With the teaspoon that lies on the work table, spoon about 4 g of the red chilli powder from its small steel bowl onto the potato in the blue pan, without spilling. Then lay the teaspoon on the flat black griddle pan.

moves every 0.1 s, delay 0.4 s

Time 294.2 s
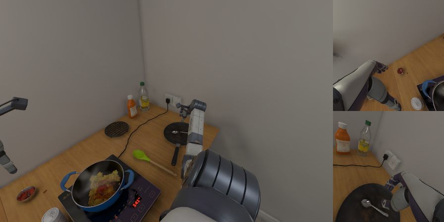C533 R529638439478596516497483599031t515524624i524569625m506569626r490540566l478539560e528626333 L384584312500600500589500454096t515512623i521394624m504394625r487393622l472396602e397565223 E437533

hold
hold
hold
hold
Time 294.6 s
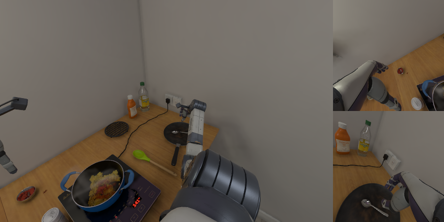C533 R529638439478596516497483599031t515524624i524569625m506569626r490540566l478539560e528626333 L384584312500600500589500454096t515512623i521394624m504394625r487393622l472396602e397565223 E437533

hold
hold
hold
hold
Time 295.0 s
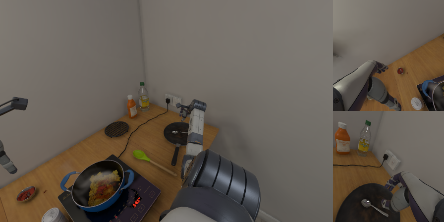C533 R529638439478596516497483599031t515524624i524569625m506569626r490540566l478539560e528626333 L384584312500600500589500454096t515512623i521394624m504394625r487393622l472396602e397565223 E437533

hold
hold
hold
hold
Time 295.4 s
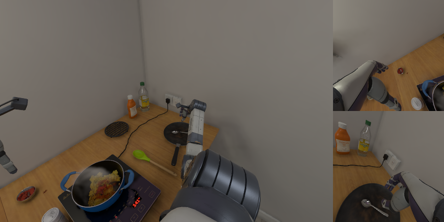C533 R529638439478596516497483599031t515524624i524569625m506569626r490540566l478539560e528626333 L384584312500600500589500454096t515512623i521394624m504394625r487393622l472396602e397565223 E437533

hold
hold
hold
hold
